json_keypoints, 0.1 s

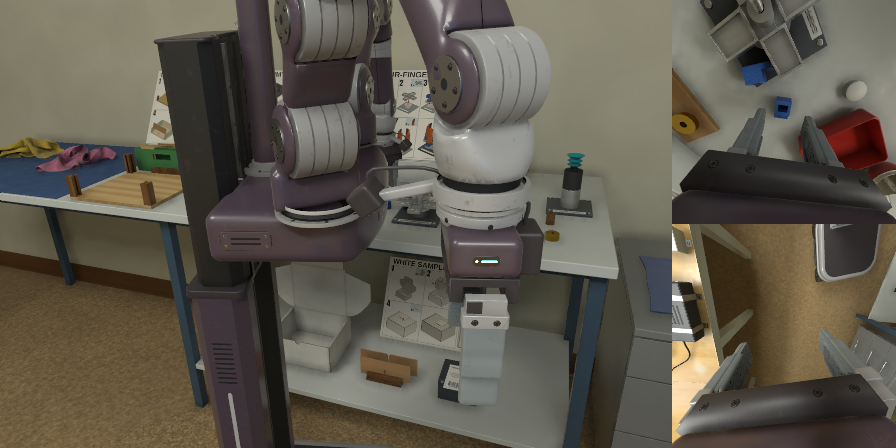R 237 -499 281, 0 0 -100, 0 100 0, 94. L 123 535 72, 0 0 -100, -82 -57 0, 50. Base. Camera 181 -876 557, -13 91 -39, 99 12 -5
{"right": {"points": [237.0, -499.4, 400.6, 236.9, -556.3, 280.6, 236.9, -442.3, 280.7]}, "left": {"points": [122.3, 535.4, 191.9, 93.7, 515.1, 71.9, 151.4, 555.5, 72.0]}, "base": [0.0, 0.0, 0.000]}

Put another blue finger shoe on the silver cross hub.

{"right": {"points": [237.1, -499.4, 400.6, 237.0, -556.2, 280.5, 236.9, -442.2, 280.7]}, "left": {"points": [123.0, 534.6, 183.4, 96.1, 516.4, 63.3, 149.4, 554.4, 63.5]}, "base": [-0.1, -0.1, 0.000]}
